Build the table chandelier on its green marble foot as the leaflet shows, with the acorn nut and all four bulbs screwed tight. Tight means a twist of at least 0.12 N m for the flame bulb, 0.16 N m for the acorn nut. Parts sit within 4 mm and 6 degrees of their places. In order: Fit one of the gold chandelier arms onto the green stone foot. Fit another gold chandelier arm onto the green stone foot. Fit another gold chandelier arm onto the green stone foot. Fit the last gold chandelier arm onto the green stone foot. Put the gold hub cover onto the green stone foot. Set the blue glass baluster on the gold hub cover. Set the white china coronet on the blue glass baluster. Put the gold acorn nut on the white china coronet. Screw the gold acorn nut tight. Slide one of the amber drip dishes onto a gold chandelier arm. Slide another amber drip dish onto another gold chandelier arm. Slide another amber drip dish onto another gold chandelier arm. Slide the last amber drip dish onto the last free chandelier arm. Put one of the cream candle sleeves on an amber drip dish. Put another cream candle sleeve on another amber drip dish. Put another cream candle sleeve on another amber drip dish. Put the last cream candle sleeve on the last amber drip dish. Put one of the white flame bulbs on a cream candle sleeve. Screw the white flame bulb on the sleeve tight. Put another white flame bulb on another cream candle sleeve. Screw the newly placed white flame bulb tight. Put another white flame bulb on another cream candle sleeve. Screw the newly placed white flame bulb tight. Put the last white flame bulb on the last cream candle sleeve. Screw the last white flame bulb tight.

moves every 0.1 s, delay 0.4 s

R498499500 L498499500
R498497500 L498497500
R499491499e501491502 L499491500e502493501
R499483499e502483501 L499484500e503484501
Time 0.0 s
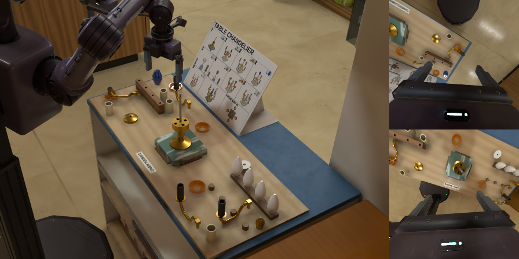C539 R475721595500600500582500443110e442650526 L418721667500600500418500557110e336638642

R498477500e501478502 L498478499e502479500
R498474500e499477503 L497474499e501479499
R498474499e499477503 L498474500e501480499
R498479499e501479502 L499479500e502481501
R498480500e502480502 L499481500e503481501
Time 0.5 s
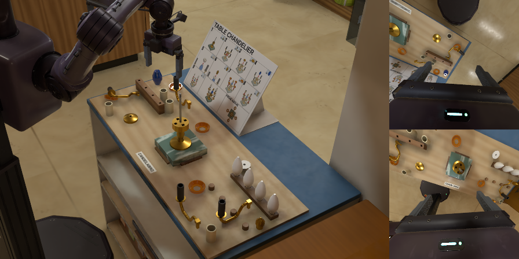C539 R475716595500600500582500442110e442647526 L418716667500600500418500557110e336634642

R499479500e501480502 L499479500e502481500
R499480500e501480502 L498480499e502481501
R498482500e502481501 L497482499e502481501
R497485499e504483500 L498485500e503482502
R498492499e504489500 L498492500e503488502
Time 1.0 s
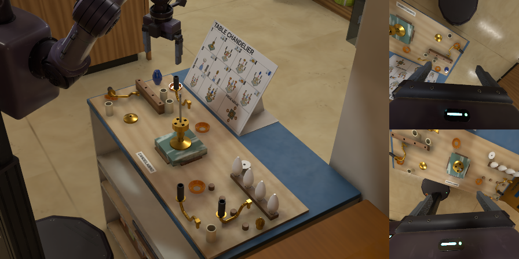C539 R475703595500600500582500443110e441635527 L418703667500600500418500557110e336622641

hold
R499499500
hold
hold
hold
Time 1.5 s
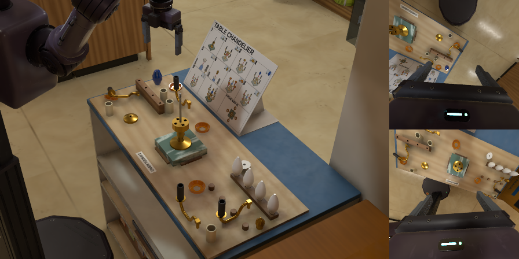C539 R475696595500600500582500442110e442625526 L418696667500600500418500557110e336613642

B500496496
B500488487
B499478475
L503499496 B499469464
B498460455
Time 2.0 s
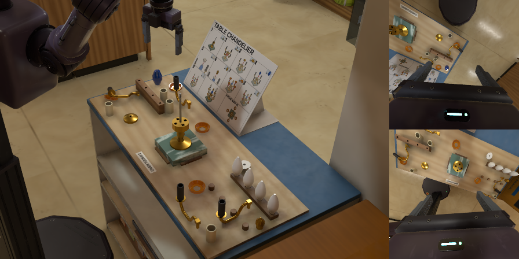C539 R475696595500600500582500442110e442625526 L418696667500600500418500558110e336613642

B497454448
B497451444
B497450443
B497451444
B497453447
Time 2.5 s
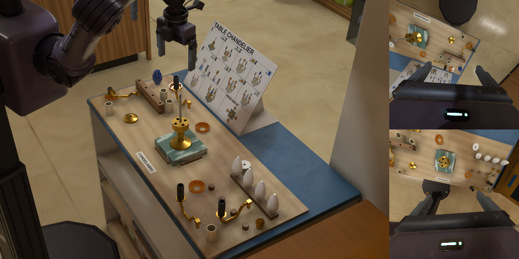C539 R489696569500600500574500432110e446625508 L441696648500600500426500568110e354613634

B498459453
B498466461
B499475471
B499484482
hold
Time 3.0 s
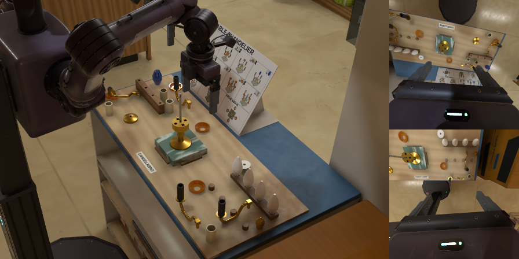C539 R504696521500600500558500418110e449625471 L475696608500600500442500582110e386613614

hold
hold
hold
hold
hold
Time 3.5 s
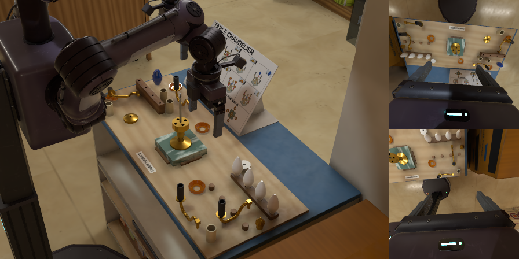C539 R507696503500600500551501414110e448625455 L484696592500600500449499586110e399612603

hold
hold
hold
hold
hold
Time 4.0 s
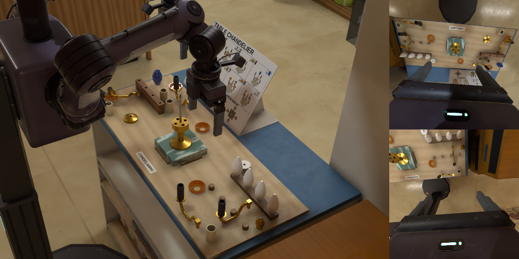C539 R507696503500600500551500414110e448625455 L484696592500600500449500586110e399613603

R499500498
R500501496501502500500
R500502494502503500500
R499503492503504499500
R499505489503506499500
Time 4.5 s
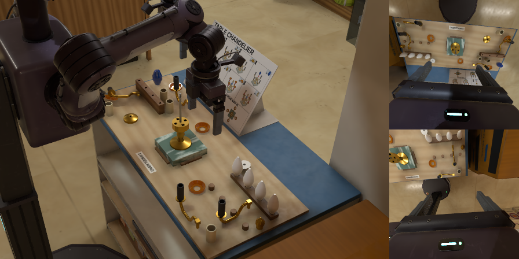C539 R507696504500600500551500414110e448625455 L484696593500600500449500586110e399613603

R500508487504507500500
R500511486505507500500e496513486
R500514486505508500500
R498517488506508501500
R497521490507508502500
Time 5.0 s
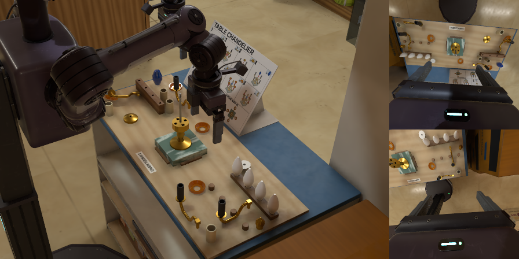C539 R507699499500600505544504410110e447629450 L484696593500600500449500586110e399613603

R497524492507508503500e502527481
R496527496507508503500e504530482
R495530502507507503500e505533483
R493531508507505504500e508534485
R492532513507503505500e512535488
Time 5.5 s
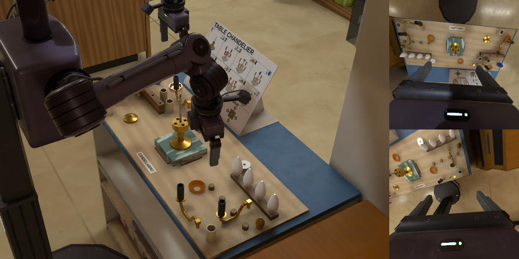C539 R508709492499598517530517406110e445640440 L484696593500600500449500586110e399613603

R491532519506502505500e515536491
R490532525505501505500e518535494
R489530529505499504500e521535499
R487527532504497504500e523532502
R486525534502496503500e526528506
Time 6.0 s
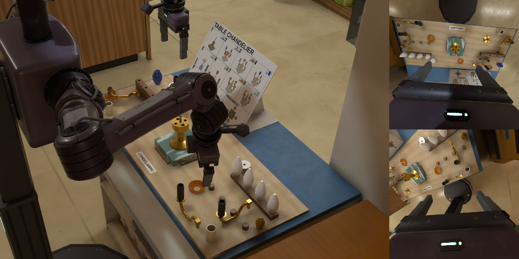C539 R505727496493595531518532407110e448658431 L484696593500600500449500586110e399612603

R485523534500495502500e528523509
R484520533499493502500e530517512
R484517531498492501500e530513515
R484515528497493499500e528510516
R485514523496493498500e526508517
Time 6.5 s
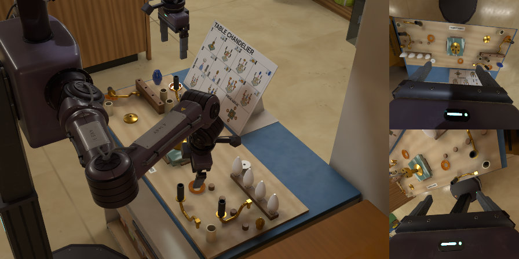C539 R499743513484592537519539410110e460676431 L484696593500600500449500586110e399613603

R487512518495492497500e525500518 Le504500500
R489511513494493496500e522494518
R491510511492492494500e525489521
R493510506491493493500e523488521
R496508502492495494500e517487517
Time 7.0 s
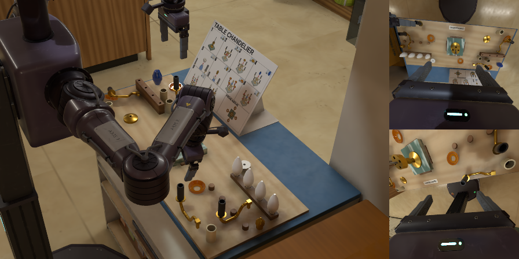C539 R491752528479594529531534411110e475683439 L484696593500600500449500586110e399612603

R498506498493495494500e513486515
R500504496493496494500e511486513
R501503495494497494500e509488514
R502502494495498494500e506488512
R502502494495498495500e505487508
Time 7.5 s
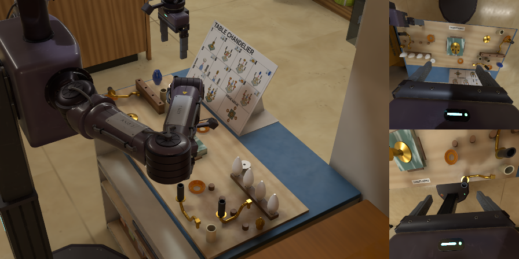C539 R488758531487598514545518412110e486678450 L484696593500600500449500586110e399612603

R503501495496498496500e504490508
R502500496497499497500e503493506
R501499497498500498500
R499499499499500499500
hold
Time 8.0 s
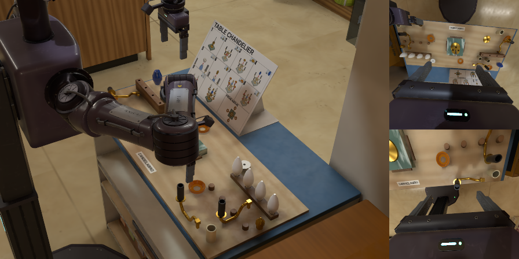C539 R490760528497600503551504414110e490671456 L484696593500600500449500586110e399613603

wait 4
R498499500
R497499500
hold
hold
R499510501500500500460 L493504508500498500500
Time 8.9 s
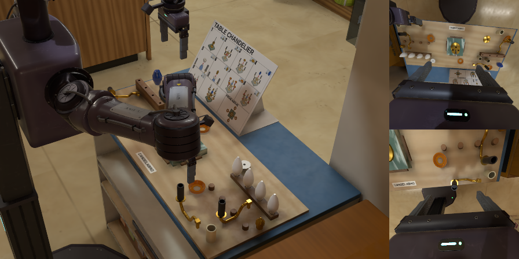C539 R491760527500600500551500414110e491669457 L484696593500600500449500586110e399613603

R499522501500500499460 L486510518500496500500
R499525501499500499460 L478516529500493500500
R499521501 L472520538500489500500e487501528
R499511501500500500460 L469523543500485499500e488507543
R499503500501500500460 L468525544500481500500e490513552
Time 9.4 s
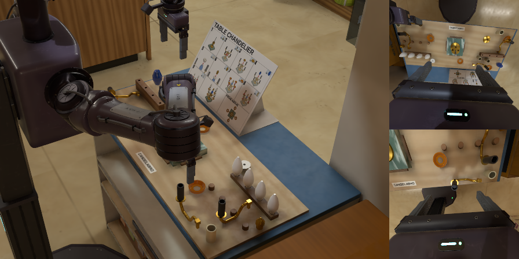C539 R490761527500600500551500414110e491670458 L483697594500600500448500585110e398612604

R498500500500500500469 L468526543500476500500e490520556
R498499500 L468527543500471500500e489528558
R499499500 L468527543500467500500e487535558
L468528544501464501500e484542555
L468529544501463501500e480541545
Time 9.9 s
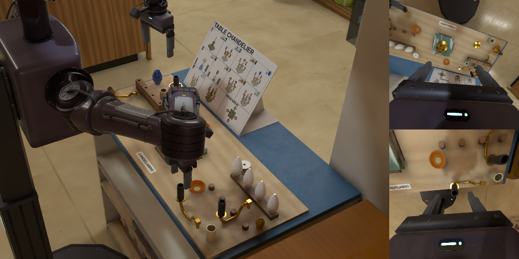C539 R491771527500600500551500414060e493672460 L468708614500600500429500570110e390615623

L469529543501464500500
L469529542501467500500e474534527
L469530541500470500500e474536523
L471533540500474500500e475533517
L472535539501479500500e477537515
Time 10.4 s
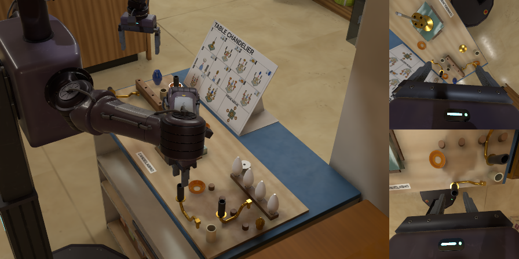C539 R490771527500600499551500414043e493672460 L451724638500600499401500514110e379634654

L474536535501484500500e479536512
L478535530500488500500e484534509
L486529520501492500500e491526506
L492521510501495500500e497519504
L497510503
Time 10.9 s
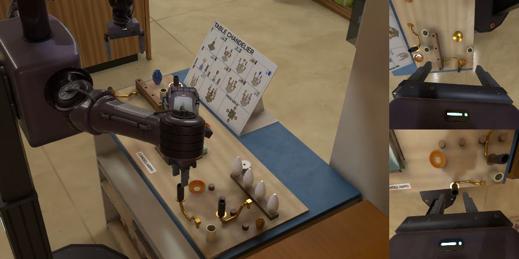C539 R490771527500600499551500414043e493672460 L436740658500600499407500465110e363654665

hold
hold
hold
hold
hold
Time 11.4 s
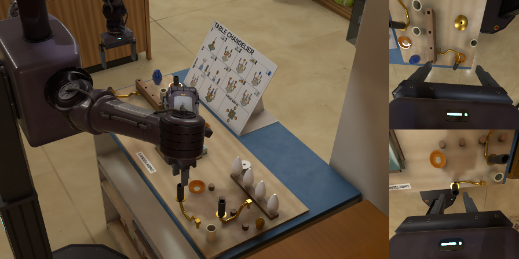C539 R490771527500600499551499414043e493672460 L427757670500600499414500449110e356668668

hold
R500500498 L499498498
hold
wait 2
R500508498501499500500
R500517497e501511499
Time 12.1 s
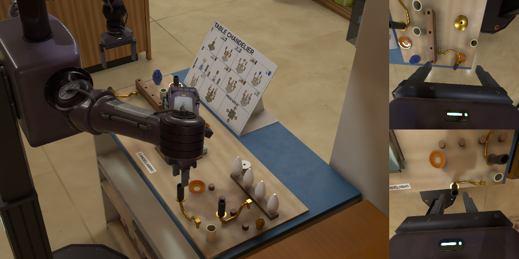C539 R490771527500600499551499414043e493672460 L428756670500600500414500449110e356667668

R499523497e502519499
R499526498e504519504
R499523499e504515504
R500518500e502513503
R499514500e503509503 L499500499
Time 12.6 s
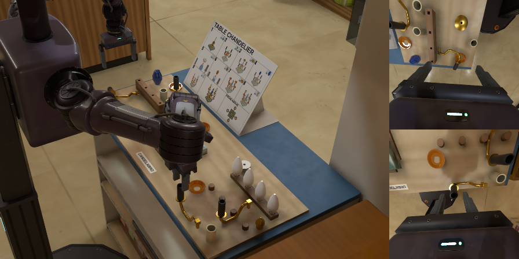C539 R491776526500600500552500415043e493675459 L428756670500600500414500449110e356667668

R499511499e501506504 L499500499
R500506499e502502502
hold
hold
hold
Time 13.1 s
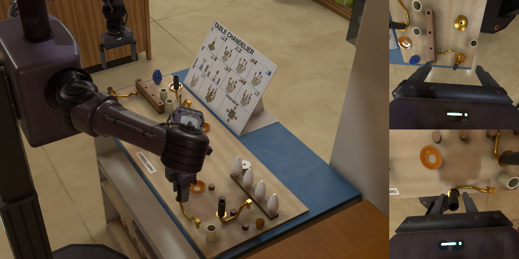C539 R491787526500600500552500415043e495683461 L428756670500600500414500449110e356668668

R499499499500500499460
R499499499500500499460
R499499500500500500460
hold
hold
R500500499500500500472
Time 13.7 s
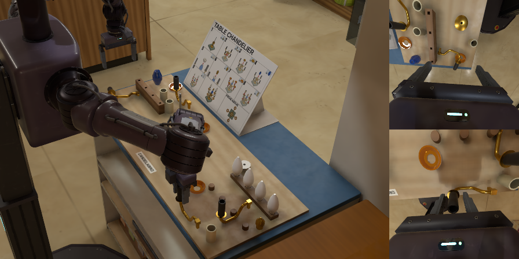C539 R491788526500600500552500415043e495684461 L428756670500600500414500449110e356667668

hold
hold
R499498499
R498489500500498500500
R497477504500495500500
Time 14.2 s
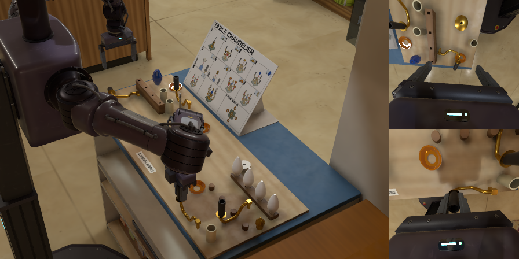C539 R491788526500600500552500415021e495683461 L428756670500600500414500449110e356667668

R490466516500489500500
R483461528500481500500
R479465536500472500500e518481539
R478471539500466500500e518479547
R479477536500464500500e513478549
R480482533500463500500e509476546
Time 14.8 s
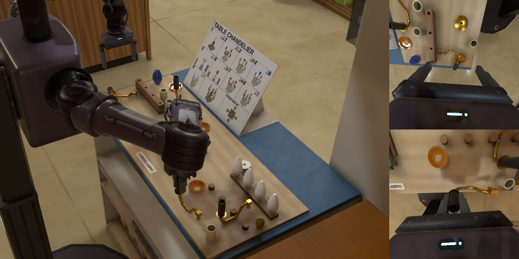C539 R490781528500600500557500418021e495681462 L428756670500600500414500449110e356667668

R482485531500463500500e505479543
R482486533500463500500e502483545
R480487537500463500500e500487547
R478487541501464500500e495488550
R478491546501470500500e492490552
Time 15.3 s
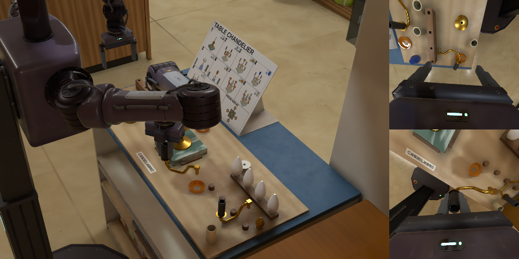C539 R477764550500600500596500471021e503669486 L428756670500600500414500449110e356667668

R479495546500477500500
R484501536500485500500
R491505523501491500500
R497503510
hold
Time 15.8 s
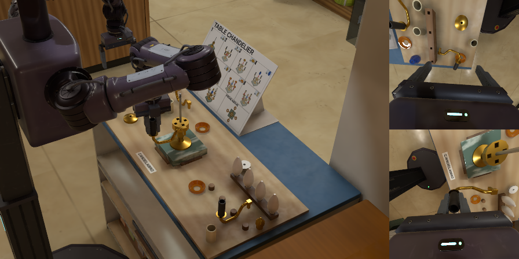C539 R466757572500600500593500538021e501661513 L428756670500600500414500449110e356667668

R500499498
hold
R499500499
R500502499
R502505498500500499500
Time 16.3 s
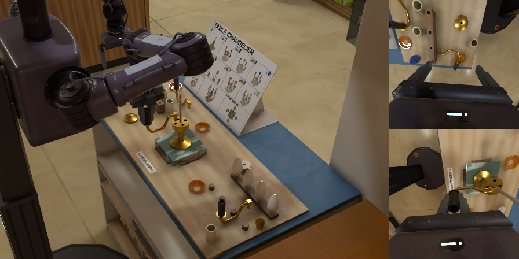C539 R461759584500600500585500552021e498662526 L428756670500600500414500449110e357667668

R502506498
R500507498
R499510498
R500513499
R501512499
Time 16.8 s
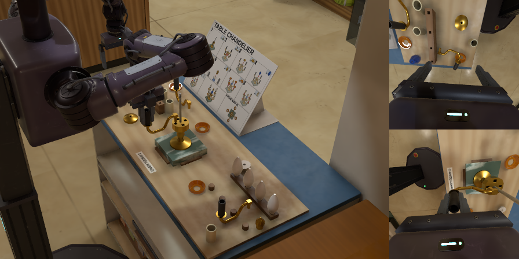C539 R461760584500600500585500552021e498662526 L428756670500600500414500449110e356667668

R501509499500500500500
hold
hold
R501501499
hold
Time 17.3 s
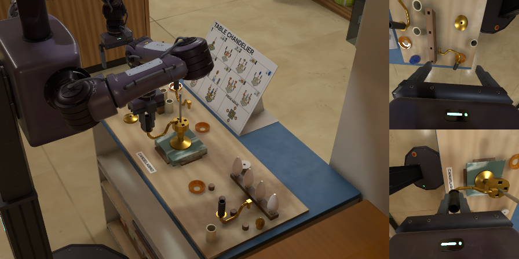C539 R461766584500600500585500552021e498666528 L428756670500600500414500449110e357667668

R500499499500500500500
hold
hold
hold
hold
hold
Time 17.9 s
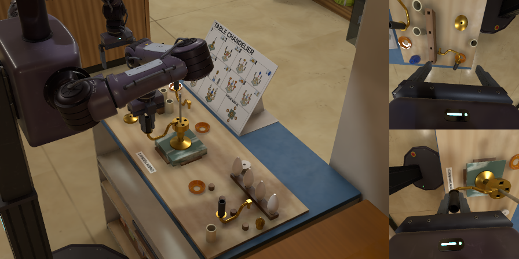C539 R461767584501600500585499552021e498666528 L428756670500600500414500449110e357667668

hold
hold
R499499499500500500522
hold
hold
R500500498
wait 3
R499499499
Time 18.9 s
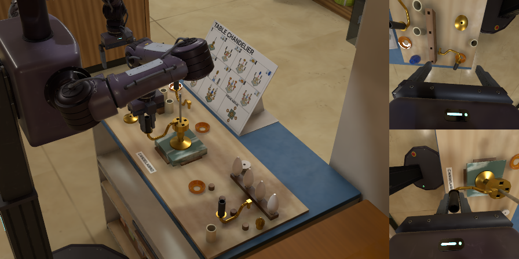C539 R461767584501600500585499552031e498666528 L428756670500600500414500449110e356667668

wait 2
R500498498
R500490498
R502480498
R506473491
R513471481e501475473
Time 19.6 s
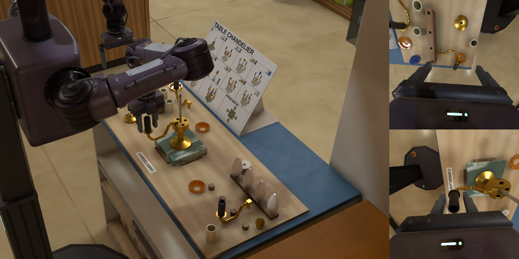C539 R461767584501600500585499552043e498666528 L428756670500600500414500449110e356667668

R524476468500500501500e502473458
R532482458501499501500e504483444
R536490453501499501500e504496437
R537496452501500501500e500504437
R536499453502500501500e495508438
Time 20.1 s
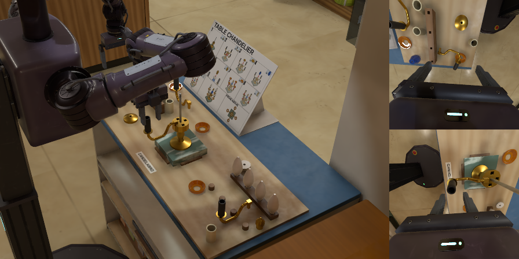C539 R466754578501600500585499552043e498659520 L428756670500600500414500449110e356667668

R536502453502499501500e491512440
R536505452501499502500e488517444
R537507453502499502500e484520449
R536510453502499501500e482523455
R536512453e482522461
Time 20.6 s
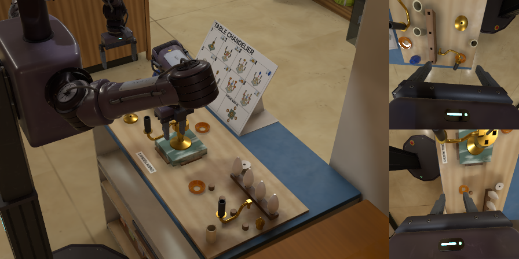C539 R485751556499600503585500553043e499656485 L428756670500600500414500449110e356668668

R536515454501500500500e483520470
R535518455501499501500e486515479
R532522459e490515484
R527525465500500500500
R518524476
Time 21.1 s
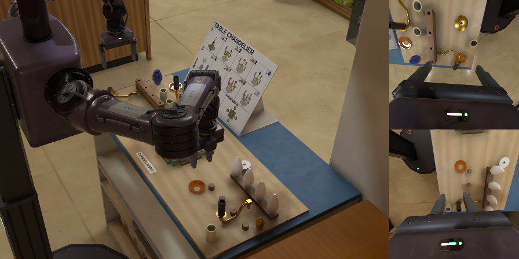C539 R508757528495600507584500554043e490668457 L428756670500600500414500449110e356668668

R509519488500500499500
R502510496e502506502
hold
hold
hold
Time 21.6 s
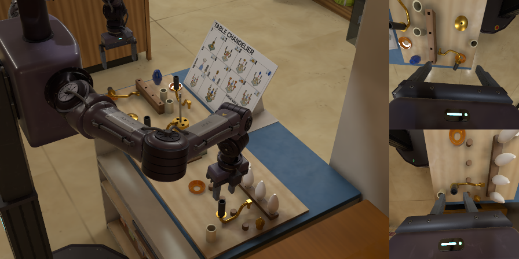C539 R522769509493599508584501555043e485676448 L428756670500600500414500449110e356667668

hold
hold
R497508502
R496516504501501499500
R496522504
R497525503e507510506
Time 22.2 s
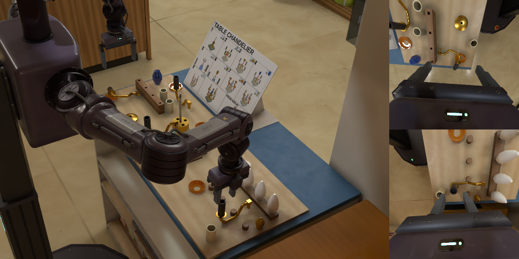C539 R523771509494599508584501555043e485678448 L428756670500600500414500449110e356668668

R498523501500500500500e507511507
R498518501e506508507
R498514502e505504507
R498511500
R499505500
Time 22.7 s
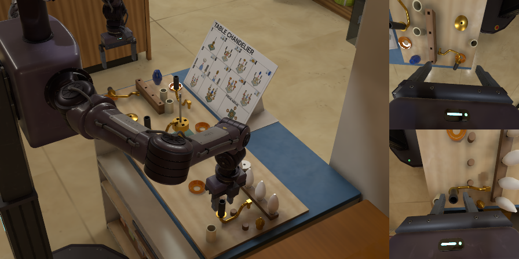C539 R522780511495599509584500554043e486680450 L428756670500600500414500449110e356668668

hold
hold
R499499499500500500460
R499500499500500500460
R499500500500500500460
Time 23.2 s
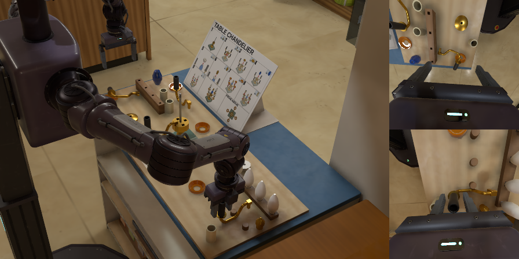C539 R521788512494599509584500554043e488683452 L428756670500600500414500449110e356668668

hold
R499499500500500500468
hold
R499497500
R498488501500498500500
R497476505500495500500
R493466517500489500500
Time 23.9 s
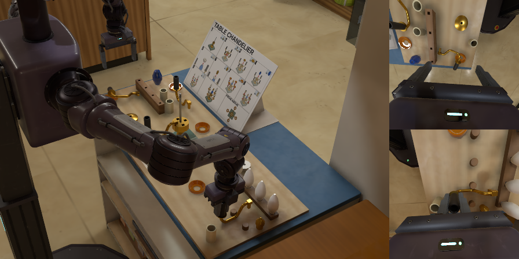C539 R521788512494599509584500554021e488683452 L428756670500600500414500449110e356668668

R488461530501482500500
R486464538500473500500
R485471541500466500500e521482531
R486477539500464500500
R487481535500464500500
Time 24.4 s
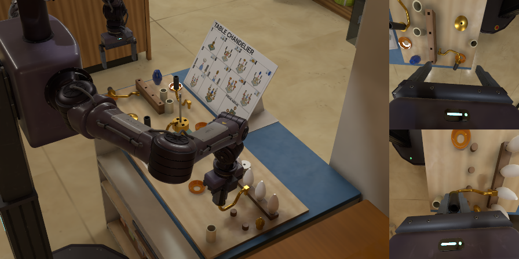C539 R519777517493599508577500564021e488681452 L428756670500600500414500449110e356668668

R487484534500464500500
R488485535500463500500e514481542
R488486540501463500500e511476548
R487487545501465500500e508478552
R487491549501471499500
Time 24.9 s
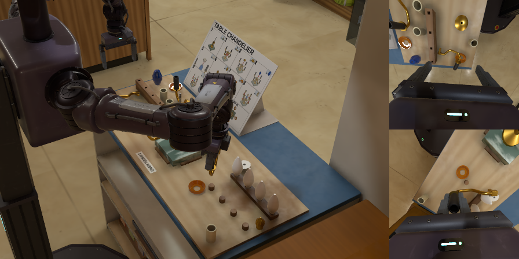C539 R512763538490599502521500598021e497673467 L428756670500600500414500449110e356667668

R489495549500478499500
R492501538500486500500
R496504524501492500500
R499504509
hold
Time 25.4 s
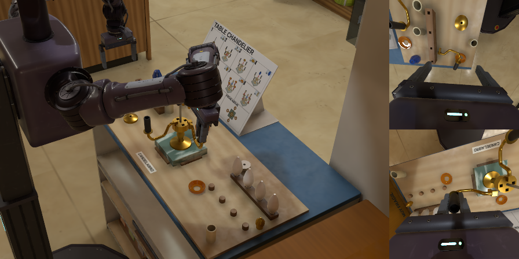C539 R505757560491599496462500592021e502662494 L428756670500600500414500449110e356668668

R500499498
hold
hold
R501502499500499500500
R502505499
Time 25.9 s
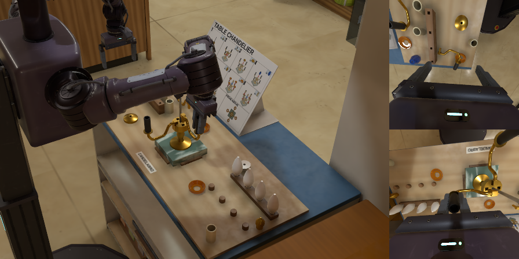C539 R503759572491599495449500586021e502663507 L428756670500600500414500449110e356668668

R501506498500499500500
R500507498
R499510499
R499512499
R500512499
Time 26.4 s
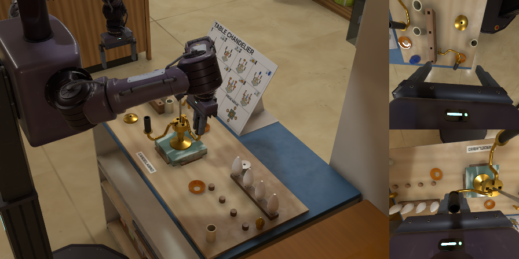C539 R504760573491599495448500585021e502663507 L428756670500600500414500449110e356668668

R500509499
R500504499
hold
hold
R500500499500501500522
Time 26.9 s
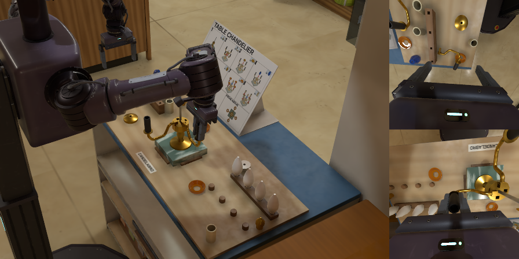C539 R504766573491599494447500585021e503666509 L428756670500600500414500449110e356668668

hold
hold
hold
hold
hold
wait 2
